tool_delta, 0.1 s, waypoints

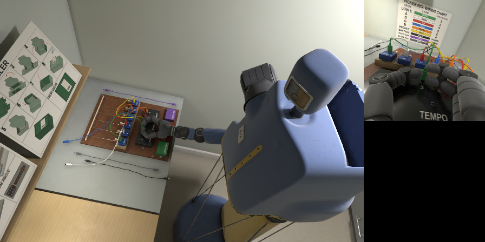R -62 1490 927, -97 13 20, 18 -21 96, 5, tips 0 -15 158, 15 12 160, -15 13 160. Base. Camera 1557, 10 83 55, 99 -12 0

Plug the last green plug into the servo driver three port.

R500500500500500500495t500506497i500496498m500495498 B500500500
